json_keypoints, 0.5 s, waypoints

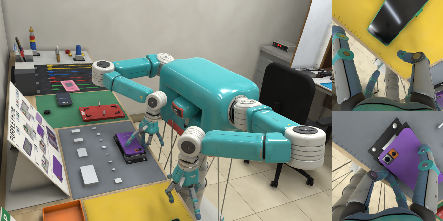R 294 -24 35, 17 -3 -99, -18 -98 0, 0, tips 0 -6 123, 81 0 119, 0 6 122, -86 0 116. L 369 334 84, 0 0 -100, 99 -14 0, 57, tips 0 35 123, 96 0 108, 0 -35 123, -92 0 112. Base. Camera 850 826 740, -54 -71 -46, -82 56 11
{"right": {"points": [274.1, -20.7, 153.2, 295.8, -14.2, 35.0, 292.2, -33.9, 34.9], "thumb": [0.0, -6.0, 122.9], "index": [81.4, 0.0, 118.7], "middle": [0.0, 5.7, 122.2], "ring": [-86.2, 0.0, 116.3]}, "left": {"points": [368.7, 334.3, 204.2, 407.3, 328.9, 84.3, 330.7, 339.8, 84.1], "thumb": [0.0, 35.5, 123.1], "index": [96.4, 0.0, 108.4], "middle": [0.0, -35.2, 123.1], "ring": [-92.1, 0.0, 112.1]}, "base": [0.0, 0.0, 0.000]}

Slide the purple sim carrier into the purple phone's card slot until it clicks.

{"right": {"points": [278.6, -54.2, 219.7, 305.0, -26.0, 101.6, 293.2, -89.4, 101.4], "thumb": [0.0, -29.8, 123.5], "index": [96.1, 0.0, 108.2], "middle": [0.0, 29.2, 122.9], "ring": [-95.4, 0.0, 108.7]}, "left": {"points": [368.5, 333.6, 205.1, 407.6, 328.2, 85.3, 330.3, 339.2, 85.0], "thumb": [0.0, 35.1, 123.4], "index": [96.5, 0.0, 108.7], "middle": [0.0, -35.3, 123.0], "ring": [-96.0, 0.0, 108.2]}, "base": [0.1, 0.0, 0.000]}
